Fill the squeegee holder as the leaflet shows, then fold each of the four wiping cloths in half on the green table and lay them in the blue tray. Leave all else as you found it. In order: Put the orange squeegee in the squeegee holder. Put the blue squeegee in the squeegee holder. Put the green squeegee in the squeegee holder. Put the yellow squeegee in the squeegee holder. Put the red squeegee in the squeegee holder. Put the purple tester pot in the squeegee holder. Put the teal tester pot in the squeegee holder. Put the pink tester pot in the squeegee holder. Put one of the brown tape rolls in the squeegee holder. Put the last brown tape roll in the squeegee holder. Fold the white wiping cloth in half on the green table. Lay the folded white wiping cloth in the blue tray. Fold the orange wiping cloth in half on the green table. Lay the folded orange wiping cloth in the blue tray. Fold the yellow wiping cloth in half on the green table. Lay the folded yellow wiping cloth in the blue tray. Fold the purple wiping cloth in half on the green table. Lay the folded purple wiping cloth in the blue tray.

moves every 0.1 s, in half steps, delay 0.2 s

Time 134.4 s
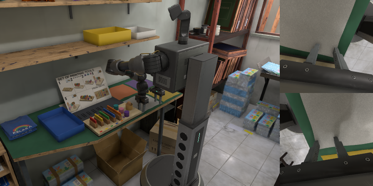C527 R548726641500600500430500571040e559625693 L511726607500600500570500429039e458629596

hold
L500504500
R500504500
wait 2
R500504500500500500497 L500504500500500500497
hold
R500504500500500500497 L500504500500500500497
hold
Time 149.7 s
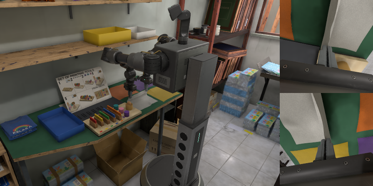C527 R522710667500600500429500571002e559603698 L487710631500600499570500429002e451607596

R524514473 L526514473
R525516475 L525518475
R525520475 L525518475
R524522478 L524522478
R522524479 L524524478
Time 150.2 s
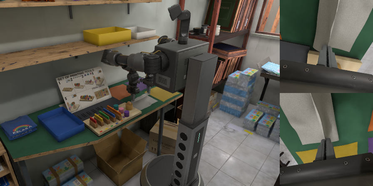C527 R528714661499600500429500571002e560606698 L493714625500600500570500429002e451610595

R520526479e495520493 L520526479
R520528479 L519526482
R517526483 L517526483
R514522486 L514522486
R511520489 L511520489
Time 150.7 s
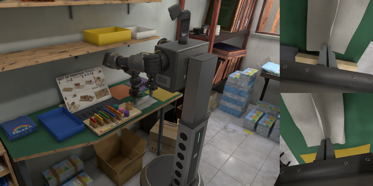C527 R533720656500600500429500571002e560612697 L499720620500600500570500429002e453616596

R508516493 L509516490
R506514493 L506514493
R507512495 L505514491
R504512500 L500514496
hold
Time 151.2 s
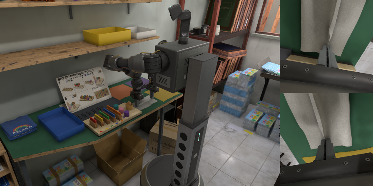C527 R536723653499600500429500571002e560616696 L501723617501600501570500429002e454620596

hold
hold
hold
hold
R503500497500500500537 L503500497500498500538
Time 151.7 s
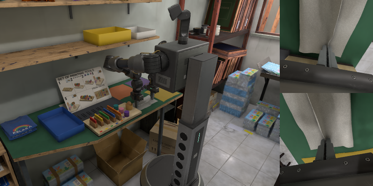C527 R536725653500600500429500571003e560617696 L501724617500600500570500429002e454621596

R508500493 L508500493
R512500487 L513500489
R514500486 L514500486
R512500487 L513500489
R509500490 L510500492
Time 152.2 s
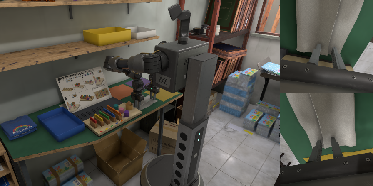C527 R537725652499600500429500571032e560618696 L503724616500600500571500429037e455622596

L505500496
hold
hold
R500494500500500500486 L500494500500500500485
R499488503 L500488500
R498480505 L498480501
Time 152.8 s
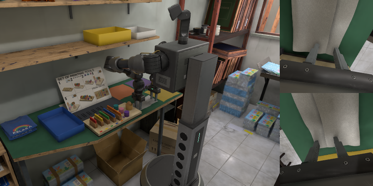C527 R539725650499600500429500571040e559618695 L504724614500600500571500429040e455623596

R497476508 L495476504
R492476514 L489476511498502501500
R484480519499502498500e500474504 L482482515
R474488527e499478503 L473488525
R464494535e499480503 L467494532
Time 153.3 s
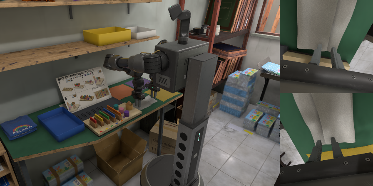C527 R538720652499600500429500571026e560614697 L503720615500600500570500429025e454619596

R463498538e501490502 L463498536
R464498535 L463498536
R469500531 L467500532
R473502525 L474502527e498490501
R479508519 L482508520e501496502
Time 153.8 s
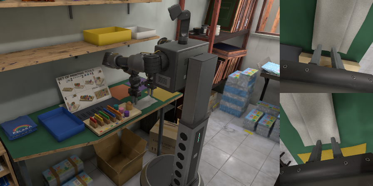C527 R530718660500600500430501571026e560610697 L495718623500600499570499429025e453615596

R486512514 L486512514
R491514510 L490514508
R494510507 L494512507
R496506501
hold
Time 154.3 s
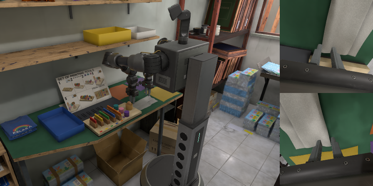C527 R526720665500600500430501571026e560611697 L491720627500600499570499429025e453615596

hold
hold
R502504499 L498504501
R503508501e508514503 L498508501
R503512501e510524503 L498512501
R503514501e512526504 L501514502
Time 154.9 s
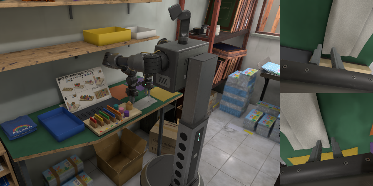C527 R525721665500600500430500571026e560612697 L490721628500600500570500429025e453616596

R503512501 L501514502
R502510499 L500510500
hold
L500502500
hold
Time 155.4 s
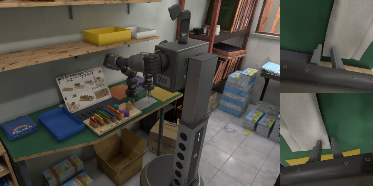C527 R526724665500600500430500571026e562617697 L490724628500600499570500429025e454618596

R500500500
hold
R500502500
L500502500
R500504500 L500504500
R500504500
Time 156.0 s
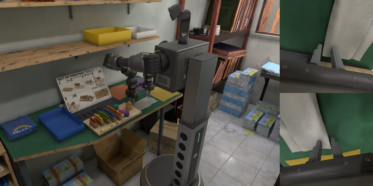C527 R526725665500600500430500571026e562617697 L490725628500600500570500429025e454618596

R500506500 L500504500
L500504500
R500506500
L500504500
R500504500
